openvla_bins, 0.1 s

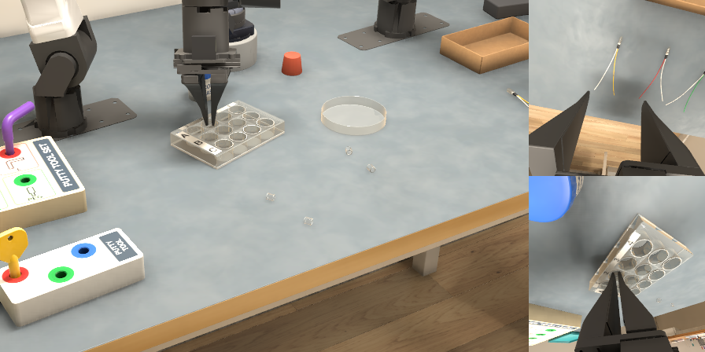R -72 -78 1159, 1 97 24, 100 -1 0, 5. L 409 -186 1187, -4 83 55, 84 -27 47, 75. Camera 1386, 2 -84 -54

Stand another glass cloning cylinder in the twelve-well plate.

127 125 125 127 129 126 18 128 128 128 128 128 128 255
